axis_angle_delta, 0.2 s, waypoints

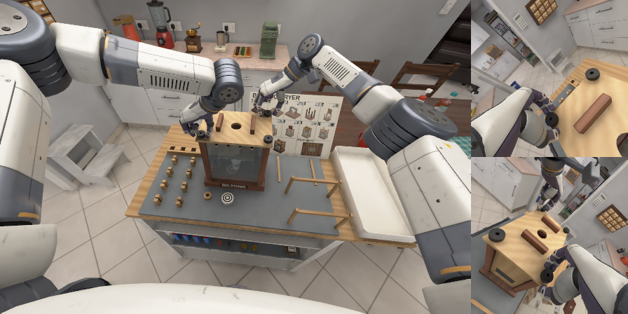R 677 -52 309, 0 0 -100, -9 100 0, 34, tips 15 22 125, 24 71 125, 6 71 125, -10 40 66, -21 39 59. L 539 164 310, 0 0 -100, -25 -97 0, 34, tips 15 -23 124, 24 -71 125, 6 -71 126, -10 -41 66, -22 -39 59. Base. Head 6 50. Camera 128 8 693, 64 7 -76, 11 -99 0

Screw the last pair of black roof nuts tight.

right position: -0.1 0.1 0.1; rotation: -0.04 -0.01 1.00 6.0; gripper: 3.4; thumb: 0.0 0.0 0.0; index: 0.0 0.0 0.0; middle: 0.0 0.0 0.0; ring: 0.0 0.0 0.0; little: 0.0 0.0 0.0
left position: -0.1 0.0 0.1; rotation: -0.02 0.01 1.00 5.9; thumb: 0.0 0.0 0.0; index: 0.0 0.0 0.0; middle: 0.0 0.0 0.0; ring: 0.0 0.0 0.0; little: 0.0 0.0 -0.1
base: 0.0 0.0 0.0
